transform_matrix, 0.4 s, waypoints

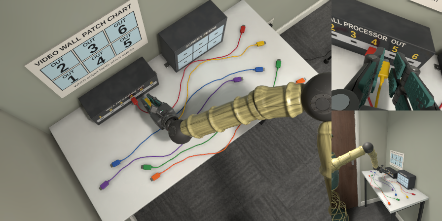R 903 -41 93, 87 11 -48, 12 -99 0, 19. Base. Camera 478 51 1185, 31 -11 -94, -54 -84 -8
matrix: 0.474 0.121 0.872 0.903 0.057 -0.993 0.107 -0.041 0.879 -0.001 -0.477 0.093; gripper: 0.019
base: 0.000 0.000 0.000

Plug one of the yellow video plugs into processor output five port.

matrix: 0.477 0.032 0.878 0.922 0.014 -0.999 0.029 -0.049 0.879 -0.002 -0.477 0.073; gripper: 0.000
base: -0.001 0.000 0.000
